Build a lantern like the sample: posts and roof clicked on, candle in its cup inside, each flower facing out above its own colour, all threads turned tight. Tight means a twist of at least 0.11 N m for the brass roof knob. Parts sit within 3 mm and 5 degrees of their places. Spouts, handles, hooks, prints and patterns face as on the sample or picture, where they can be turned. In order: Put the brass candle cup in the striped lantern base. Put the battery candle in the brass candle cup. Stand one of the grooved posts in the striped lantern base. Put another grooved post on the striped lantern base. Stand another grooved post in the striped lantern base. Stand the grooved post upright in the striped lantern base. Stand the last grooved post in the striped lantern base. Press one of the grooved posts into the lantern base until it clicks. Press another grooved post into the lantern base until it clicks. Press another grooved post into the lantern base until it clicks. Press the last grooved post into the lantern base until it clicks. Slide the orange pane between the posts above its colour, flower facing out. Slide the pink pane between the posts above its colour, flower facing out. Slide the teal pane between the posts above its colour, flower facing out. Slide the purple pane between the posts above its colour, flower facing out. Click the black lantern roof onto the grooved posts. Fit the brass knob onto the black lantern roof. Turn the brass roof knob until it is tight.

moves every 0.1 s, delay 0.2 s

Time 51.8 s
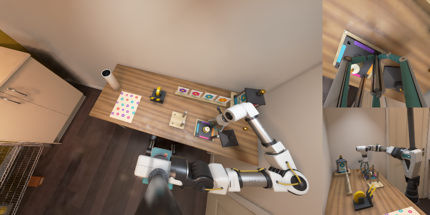C569 R604712293505600498595495470013t500489698i512506698m488507699e642644216

R499504499
R499505500t500503499i486497496m514498496
R499499499
hold
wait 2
Ri485497496
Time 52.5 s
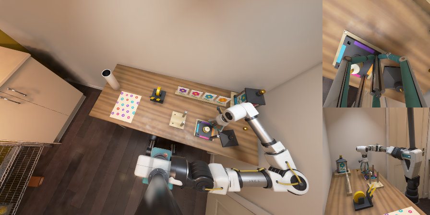C569 R604712293505600498595495470013t500489698i512507698m488507699e642644216

hold
hold
R499497500
R499493500
R499491500
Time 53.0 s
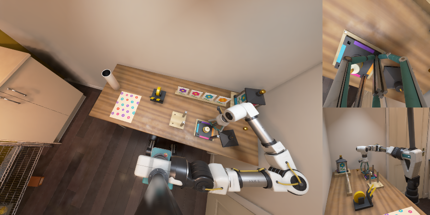C569 R604712293505600498595495470013t500489698i512507699m488507699e642644216

hold
R498495499
hold
hold
Rm514497495
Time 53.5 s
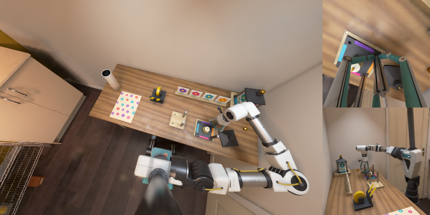C569 R604710293505600498595495470013t500489698i512507699m488507699e642644216

R498499500500500498500
R497500500498500497500
R496502500498499496500
R497503500t500502500
R498504499
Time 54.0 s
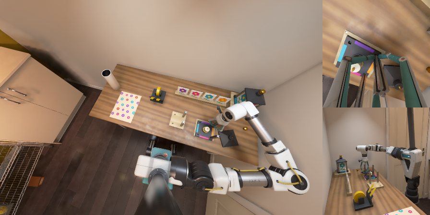C569 R604711293507600497595492470013t500489698i512507699m488507699e642642218

R499504499
R499505499t500503499
R499505500
R499499499
Rm514497496
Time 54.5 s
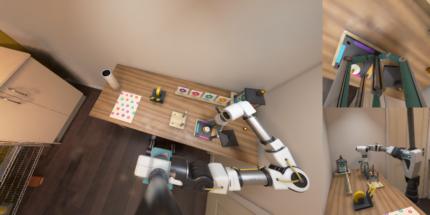C569 R604713293509600496595491471013t500489698i512507699m488507698e642642219

hold
hold
hold
hold
hold
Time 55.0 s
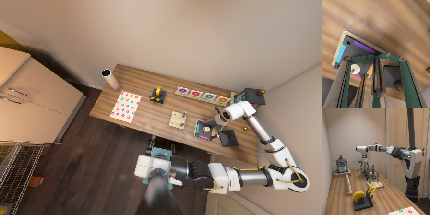C569 R604712293509600496595491471013t500489698i512507699m488508699e642642218

R498500500
R498502500
R499504500
R499506499
R500507499
R499498499
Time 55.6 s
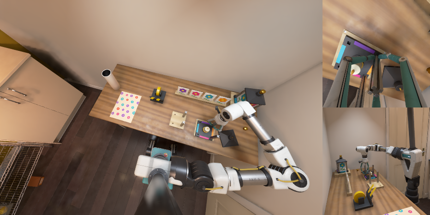C568 R604713293509600497595491471013t500489698i511507699m488507699e642642219

hold
hold
hold
hold
R499498500
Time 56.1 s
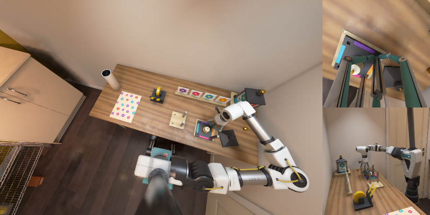C569 R604713293508600496595491471013t500490698i511507699m488507699e642643218

Rt500501500i492498498m507498498
Rt500501500i500500501m500500501
R499499499t500499500i501500500m499501500
Rt500498500i501501500m499501500
Rt500497500i501501499m499501499
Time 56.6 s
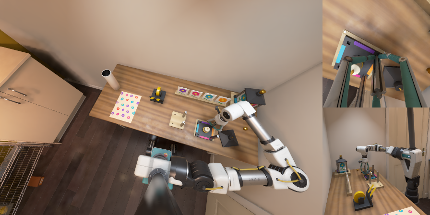C569 R604713293508600496595491471015t500489698i513507700m486508700e642642219

Rt500497500i502502500m498501500
Rt500492500i505503500m494503500
Rt500492500i505503500
Rt500493501i504502500m497502500
hold
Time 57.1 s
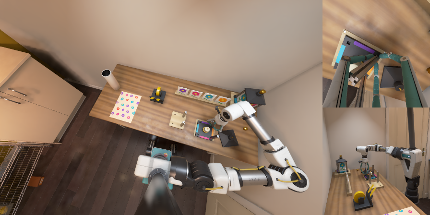C569 R604713293508600496595491471028t500480699i517510700m481511699e642643218

R499491500
R499478499
R499460500
R498445499
R498435499
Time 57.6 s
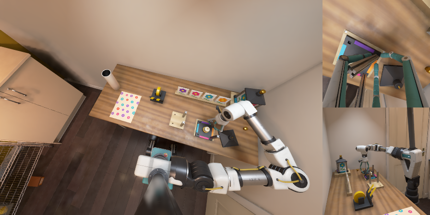C569 R604707293508600497595491470032t500477700i519511699m480511699e642642219

R498430499e496479508
R493433499e496476509
R484440499e495474512
R468456499500500501500e493474517
R451473499e493475521
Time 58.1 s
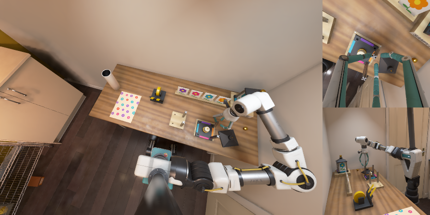C569 R602681293508600497595491471032t500477700i519511699m480511699e640633223

R438488499500500502500e491475526
R431496499501500503500e488475529
R429499499501500504500e486475531
R429500499501500504500e484474532
R429500498501500504500
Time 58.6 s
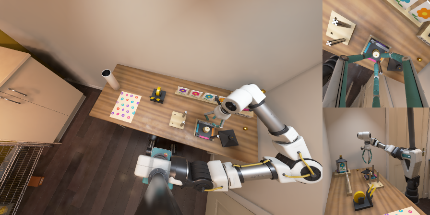C569 R579675293506600498595494471032t500477700i519511699m480511699e636621234

R428501498502500504500
R429503498
R430505499501500503500e472474539
R442518499501500503500e475483534
R463537499e487499525
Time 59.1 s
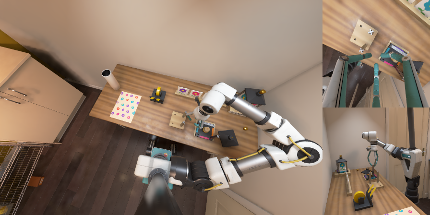C569 R550676294502600500596498470032t500477700i519511699m480511699e626608252

R484556499e499517519
R496566498e505525516
R499566498e506527515
R499561498e504525515
R499552499e502522514
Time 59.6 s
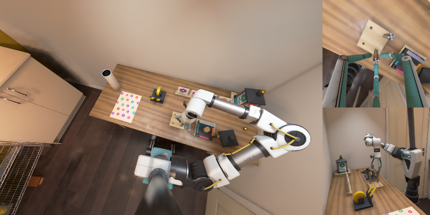C569 R541697294500600500595500470032t500477700i519511699m480511699e622611262

R499541499
R499528499
hold
hold
hold
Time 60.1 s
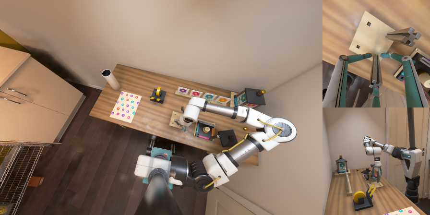C569 R541714294500600500596500470032t500477700i519511699m480511699e622617267

hold
Rt500503500i498499500m502499500
Rt500505500i496497500m504498500
Rt500505500
Rt500505500i496498500m504498500
Rt500505500i496498500m504498500
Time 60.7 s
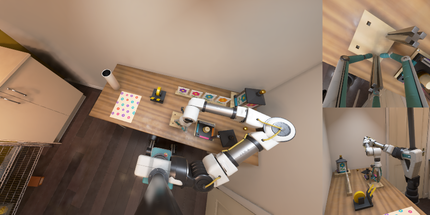C569 R541714294500600500596500470024t500482700i516509699m484510699e622618267

Rt500505500i496498500m504498500
Rt500505500i496498500m504498500
Rt500502499i498499499m502499499
Rt500505498i492496497m507496497
Rt500509496i487493495m512492495
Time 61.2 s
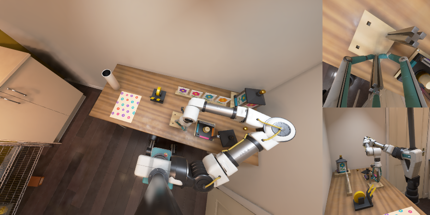C569 R541714294500600500596500470016t500487700i513507700m486508700e622618267

hold
R497496500
R497491500t500507498m512495496
R499480499
R504470496m512496496
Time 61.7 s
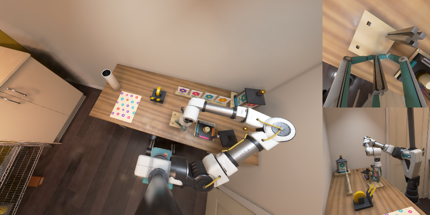C569 R541713294500600500596500470013t500489698i512507699m487506699e622617267

R521467487500500499500
R539470477499500498500e532507444
R553476470499500497500
R558480467499500497500
R560484466499500496500
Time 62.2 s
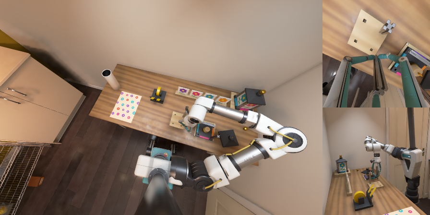C569 R552702288501600500595499470013t500489698i512507699m488507699e631618251

R557490467t500506498i487494495m513496496
R542507475499500497500
R524525485
R509533494e505518486
R502531499
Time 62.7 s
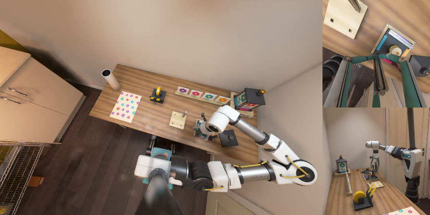C568 R572701277504600500595496470013t500489698i512507699m488507699e640633226

R499519499
hold
hold
hold
hold
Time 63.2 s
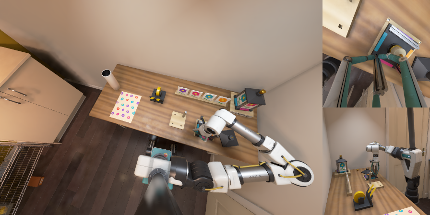C569 R573710276505600499595495471013t500489698i512507699m488507699e641635226

R499500499t500505499m514497496
R499502499500501500500
R499504499
R499504499i486496495m513496495
R499505500
R499505500
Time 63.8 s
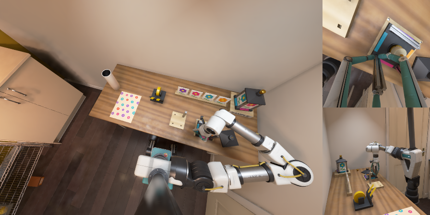C569 R573711276505600499595495470013t500489699i512506699m488508699e641636225

R499505500
R499499499
R499498499
hold
hold
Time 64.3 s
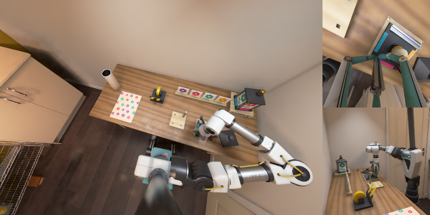C569 R573712276505600499595495470013t500489699i512507699m488508698e641636226

hold
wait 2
R499501500
R499503500
R499505500
R499506499
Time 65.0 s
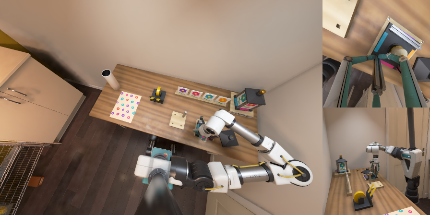C569 R573712276505600499595495470013t500489699i512507699m488508698e641636226

R499498499
Rt500504499i486497496m512497497
hold
Rt500503499i485497495m513496496
Ri484496495m515495495
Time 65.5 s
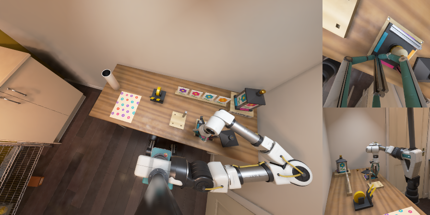C569 R573712276505600499595495470013t500490699i512507699m488508699e641636225

Ri485496495
Rm514496496
R499496500m513497496
R499494500i485497495
hold
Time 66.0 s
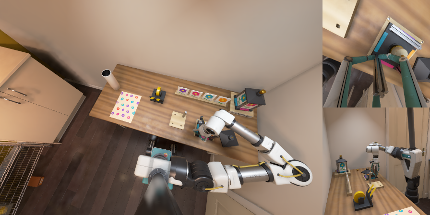C569 R573712276505600499595495470013t500490699i512507699m488508699e641636225

Rm514496495
Rm514497495
hold
R498499499t500502499
hold
